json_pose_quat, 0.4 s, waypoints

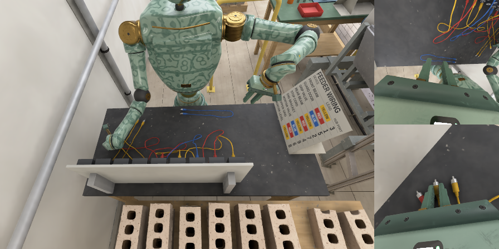R 403 -455 16, -43 -50 -75, -76 65 0, 13. L 372 294 313, -1 -34 -94, -5 -94 34, 26. Base. Camera 874 69 969, -51 -7 -86, -1 100 -7
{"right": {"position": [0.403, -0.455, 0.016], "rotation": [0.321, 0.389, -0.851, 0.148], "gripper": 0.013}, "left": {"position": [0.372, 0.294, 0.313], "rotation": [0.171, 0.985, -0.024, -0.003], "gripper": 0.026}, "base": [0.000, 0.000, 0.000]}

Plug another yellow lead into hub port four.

{"right": {"position": [0.404, -0.450, 0.051], "rotation": [0.319, 0.409, -0.841, 0.154], "gripper": 0.000}, "left": {"position": [0.373, 0.293, 0.313], "rotation": [0.170, 0.985, -0.024, -0.003]}}
